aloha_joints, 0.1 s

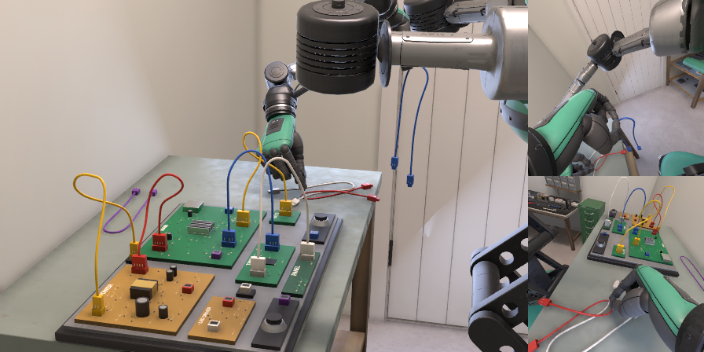R joints 89 47 -106 73 138 -69 -63, 469 -186 28, -42 7 -91, 18 98 0, 0, tips 12 39 124, 18 47 124, 6 45 63, -11 43 56, -22 42 51. L joints 96 15 -81 108 103 -51 10, 282 -193 256, -30 -17 -94, -9 99 -15, 0, tips 17 -40 107, 19 -52 108, 7 -44 65, -10 -42 59, -22 -40 53. Torso joints 247. Base. Camera 185 1162 514, 24 -91 -32, -97 -26 0
[1.680, 0.261, -1.407, 1.888, 1.796, -0.896, 0.181, 0.00, 0.017, -0.040, 0.107, 0.019, -0.052, 0.108, 0.007, -0.044, 0.065, -0.010, -0.042, 0.059, -0.022, -0.040, 0.053, 1.549, 0.819, -1.853, 1.276, 2.409, -1.197, -1.103, 0.00, 0.012, 0.039, 0.124, 0.018, 0.047, 0.124, 0.006, 0.045, 0.063, -0.011, 0.043, 0.056, -0.022, 0.042, 0.051, 0.247, 0.000, 0.000, 0.000]

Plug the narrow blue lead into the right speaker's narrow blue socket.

[1.660, 0.392, -1.382, 1.968, 1.789, -0.865, 0.172, 0.00, 0.018, -0.044, 0.104, 0.020, -0.049, 0.106, 0.007, -0.044, 0.066, -0.010, -0.042, 0.059, -0.021, -0.040, 0.053, 1.570, 0.818, -1.840, 1.269, 2.408, -1.224, -1.085, 0.00, 0.017, 0.053, 0.119, 0.020, 0.038, 0.120, 0.006, 0.044, 0.064, -0.010, 0.043, 0.056, -0.022, 0.042, 0.050, 0.248, 0.000, 0.000, 0.000]
